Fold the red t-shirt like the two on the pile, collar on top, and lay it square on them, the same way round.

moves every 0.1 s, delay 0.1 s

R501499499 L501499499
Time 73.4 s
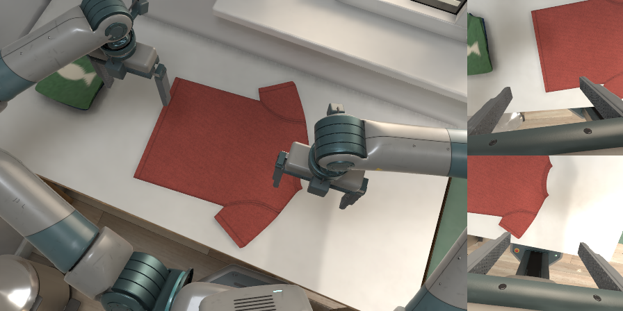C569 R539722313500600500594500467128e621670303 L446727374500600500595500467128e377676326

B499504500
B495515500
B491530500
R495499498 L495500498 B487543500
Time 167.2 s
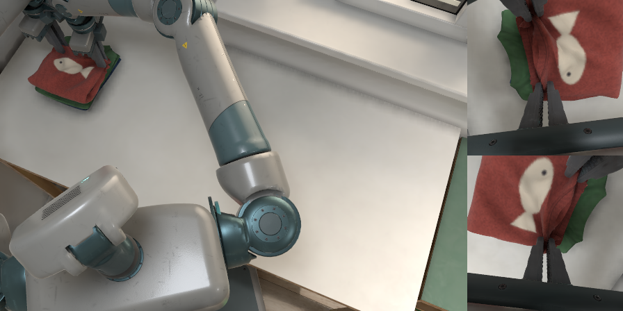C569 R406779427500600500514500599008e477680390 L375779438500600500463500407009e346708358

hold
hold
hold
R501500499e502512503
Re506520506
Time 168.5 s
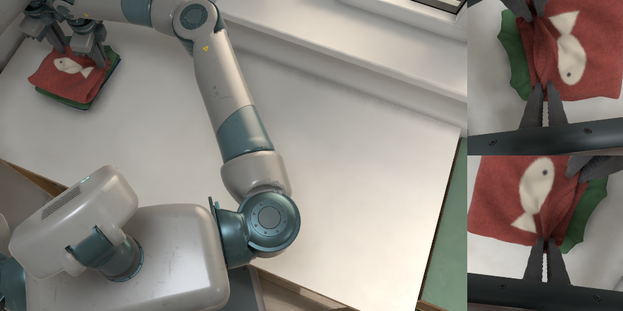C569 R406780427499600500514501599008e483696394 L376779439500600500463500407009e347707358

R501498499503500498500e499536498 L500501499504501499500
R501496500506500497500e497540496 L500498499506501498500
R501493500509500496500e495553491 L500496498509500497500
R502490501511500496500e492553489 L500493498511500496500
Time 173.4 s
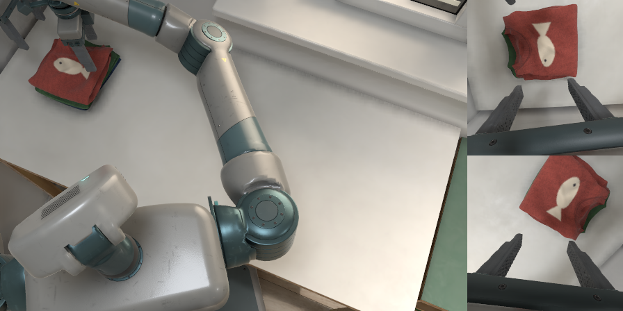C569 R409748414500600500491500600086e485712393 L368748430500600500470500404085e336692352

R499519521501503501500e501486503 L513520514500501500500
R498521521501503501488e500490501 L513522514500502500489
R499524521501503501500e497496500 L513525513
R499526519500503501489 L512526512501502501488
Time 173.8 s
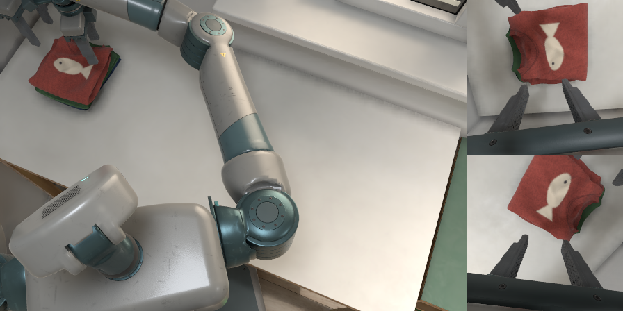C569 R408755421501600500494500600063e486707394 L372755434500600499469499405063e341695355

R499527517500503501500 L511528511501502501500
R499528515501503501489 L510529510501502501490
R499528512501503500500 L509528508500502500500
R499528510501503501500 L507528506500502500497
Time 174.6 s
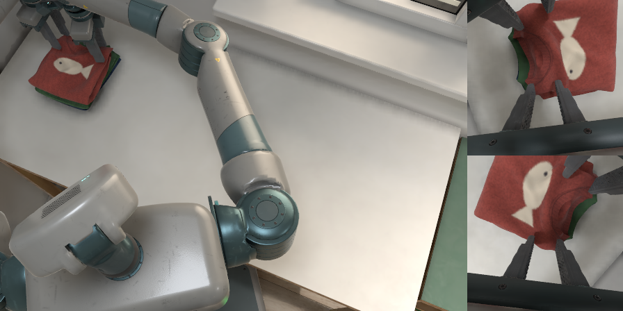C569 R407772430500600500500500600041e483713392 L377772440500600499465499406038e349704360

R501512500 L501512499
L501506499
R501502499
hold
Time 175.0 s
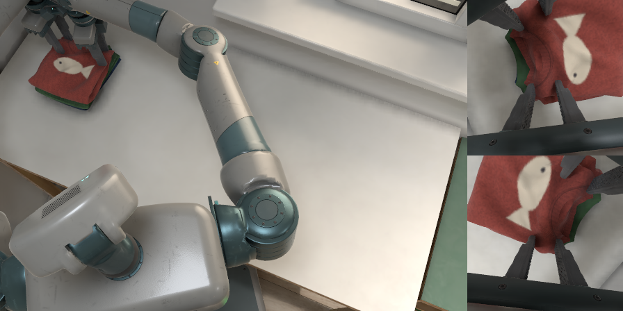C569 R407777431500600500502500600038e483716392 L377778441500600500465500406038e349707360

hold
R501499499
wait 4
R500499499
hold
hold
hold
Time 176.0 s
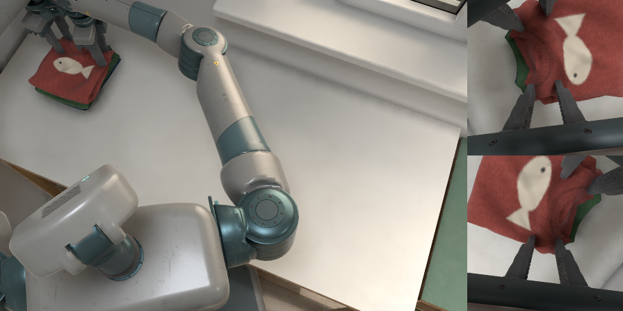C569 R406778431500600500502500600038e482716392 L377778441500600500465500406038e349707360

hold
R501500498 L501500499
hold
R501501499
R501501499 L501500499
R501502499 L501500499
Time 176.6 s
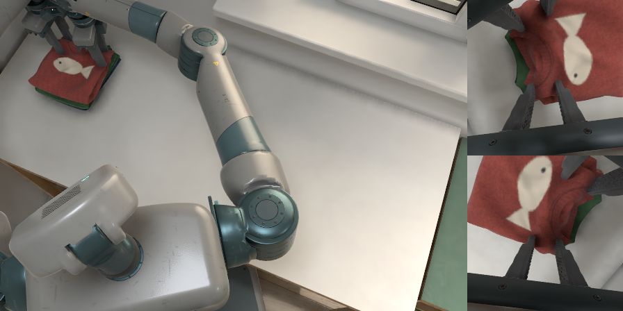C569 R406778430500600500502500600038e482716392 L377778441500600500465500406038e349707360

R501502499 L501501499
R501502499 L501501498
L501501498
R501501499
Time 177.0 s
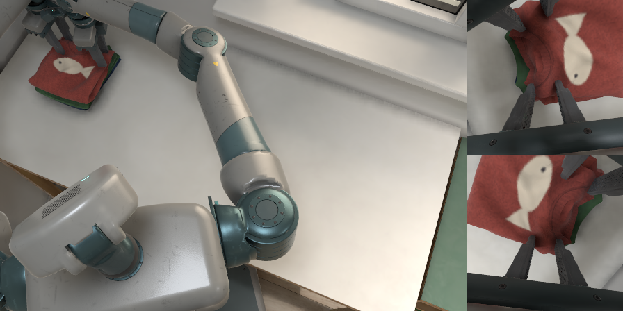C569 R406779430500600500502500600038e482717392 L377778441500600500465500406038e349708360

R501502499 L501500499500500500504
L501500500
R502500500501500500505 L502500502500500500506
R502499501 L502500502
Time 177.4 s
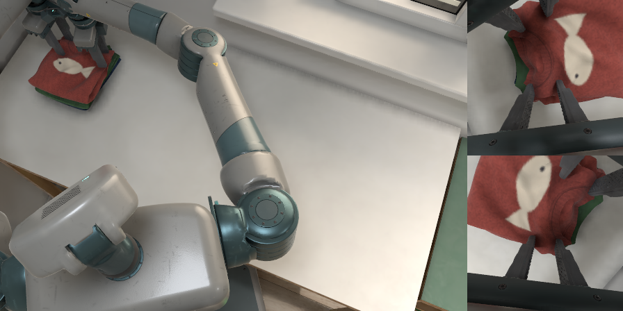C569 R406779430500600500502500600038e482717392 L377779441500600500465500406042e349708360

R502500502500500500505 L503500502500500500505
R501500502 L502500502
R501500502500500500504 L502500502500500500504
R501500502
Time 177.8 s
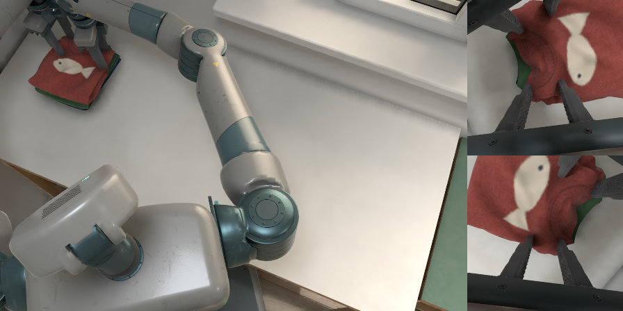C569 R406780431500600500502500600046e482717391 L378779442500600500465500406051e351708360

R501501501 L502500501
R501501500
R501501499 L501500500
R501501499
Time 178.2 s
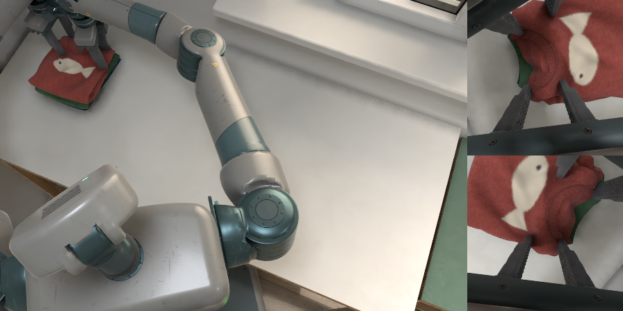C569 R406780432500600500502500600050e482717391 L378779442500600499465500406055e352708361

L501499499500500501497
L501499499500500501509
hold
hold
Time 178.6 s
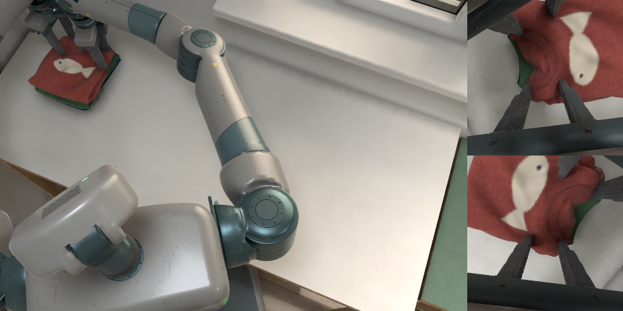C569 R406780432500600500502500600050e482717391 L378780442500600499465499406054e352708361

hold
hold
L501492499501501499500
L501486498501501499495
L501481498
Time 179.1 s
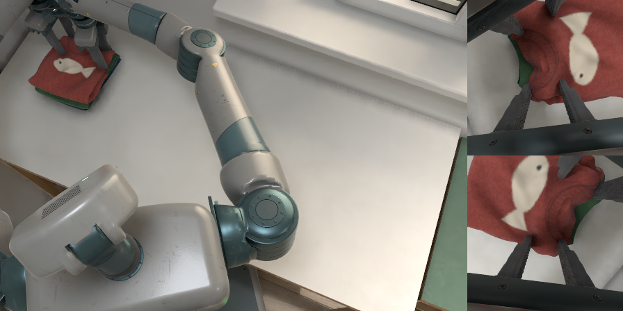C569 R406781432500600500502500600050e482717391 L378779443500600500464500407054e352708361

L501481496501500500490
L501485495500500500490
L501491494
L501501495
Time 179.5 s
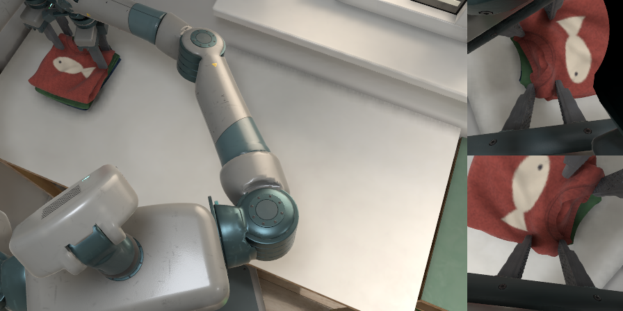C569 R406780432500600500502500600050e482717391 L378774442500600500464501407039e350706360

L502510496
L501517497
L501519498
L501514499501500500503
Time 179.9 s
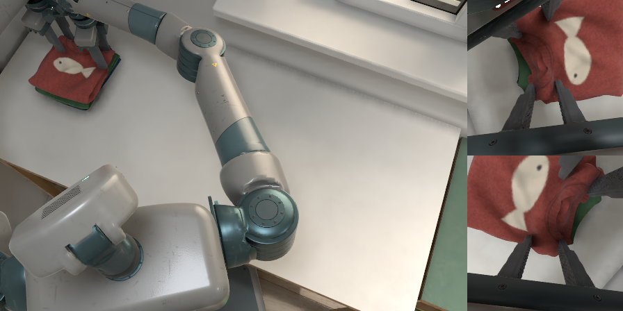C569 R406780432500600500502500600050e482717391 L378777441500600500464500407039e350707360

hold
hold
hold
hold
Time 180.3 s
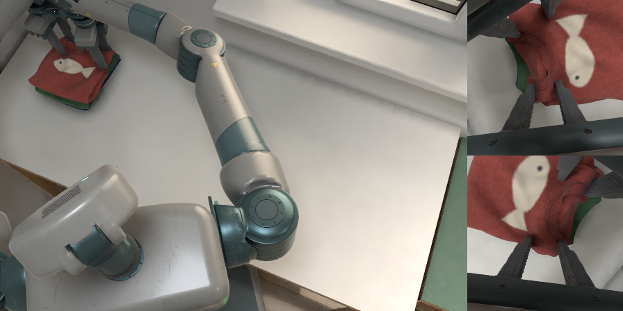C569 R406780432500600500502500600050e482717391 L378780441500600501464501407039e349709360

hold
L501499499500500500497
hold
hold
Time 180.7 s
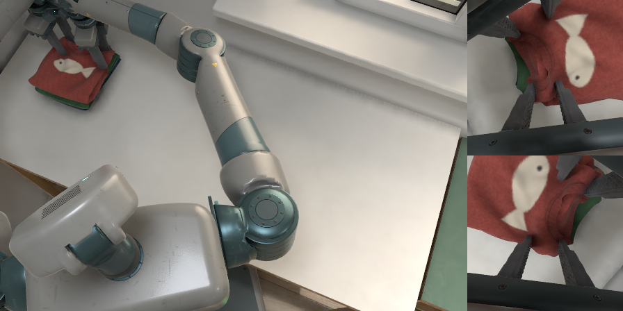C569 R406780432500600500502500600050e482717391 L378780441501600501464501407039e349709360

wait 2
L501500499
R501500499 L501500499500500500503
R501501499
L501500499500500500497
hold
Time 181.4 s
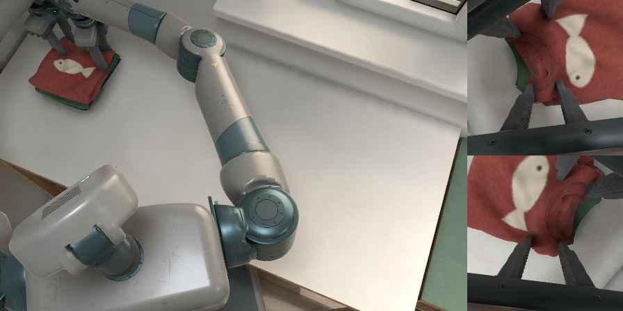C569 R406781432500600500502500600050e482717391 L378780441501600501464501407042e350709360

L501501499
hold
R501501500
hold
